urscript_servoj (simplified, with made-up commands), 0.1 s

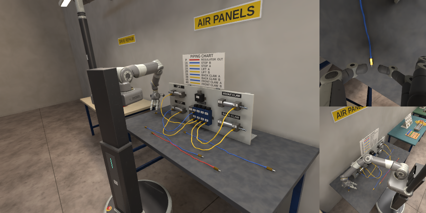R joints 2 85 49 66 -83 66 -168, 676 268 80, 0 1 -100, -92 -40 0, 24, tips 0 -25 158, 30 122 159, 0 23 160, -30 125 157. Torso joints 985. Base. Camera -700 -995 701, 71 63 -31, 64 -77 -10
servoj([0.0379, 1.4777, 0.8597, 1.1456, -1.4400, 1.1469, -2.9307])
rq_move(214)
set_thumb([0.000, -0.025, 0.158])
set_index([0.030, 0.122, 0.159])
set_middle([0.000, 0.023, 0.160])
set_ring([-0.030, 0.125, 0.157])
set_torso([0.985])
set_base([0.000, 0.000, 0.0000])

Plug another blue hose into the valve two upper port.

servoj([0.0155, 1.5122, 0.8506, 1.1017, -1.4380, 1.1380, -2.9475])
rq_move(215)
set_index([0.030, 0.126, 0.156])
set_middle([0.000, 0.023, 0.161])
